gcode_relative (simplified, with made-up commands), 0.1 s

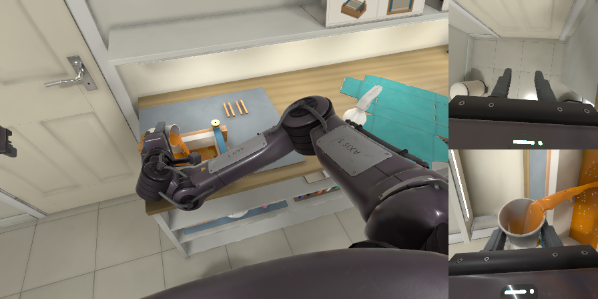R 567 35 163, 92 -13 -37, -38 -5 -92, 53. L 532 387 257, 43 24 -87, 2 -97 -26, 39. Base. Head -16 54. Camera 127 -18 653, 56 -16 -81, -28 -96 0

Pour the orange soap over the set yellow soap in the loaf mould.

T1 G91 G1 X-0.2 Y-0.8 Z0.6 A2.3 B-0.2 C0.0 S52.2
